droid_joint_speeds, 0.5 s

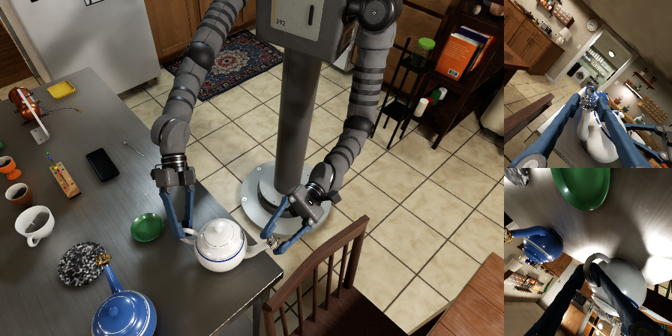R joints 66 -5 -46 37 -140 50 -82, 824 98 84, 58 53 -61, -78 15 -61, 9. L joints 14 11 3 93 -149 18 5, 733 307 111, 99 -8 6, -10 -82 56, 33. Camera 1075 473 839, -53 -35 -77, -55 84 0

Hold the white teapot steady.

[0.00, 0.00, 0.00, -0.01, 0.00, 0.00, 0.00, 0.96, 0.00, 0.00, 0.00, 0.00, 0.00, 0.00, 0.00, 0.55]
